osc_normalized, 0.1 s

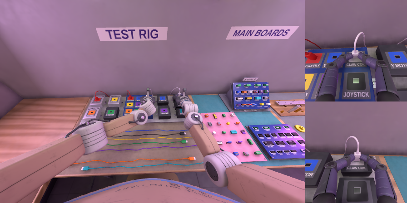R 635 -195 873, 91 0 -42, 1 -100 2, 8, tips 0 -10 144, 0 15 146. L 614 38 869, 85 5 -53, 5 -100 -3, 8, tips 0 11 145, 0 -14 146. Base. Head 0 48. Camera 93 1 1400, 67 0 -74, 0 -100 0

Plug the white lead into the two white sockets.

[-0.005, -0.001, -0.009, 0.000, -0.085, 0.000, 1.00, 0.000, 0.000, 0.000, 0.000, 0.000, 0.000, 0.005, 0.000, -0.002, 0.005, 0.018, 0.001, 1.00, 0.000, 0.000, 0.000, 0.000, 0.000, 0.000, 0.000, 0.000, 0.000, 0.000, 0.000]
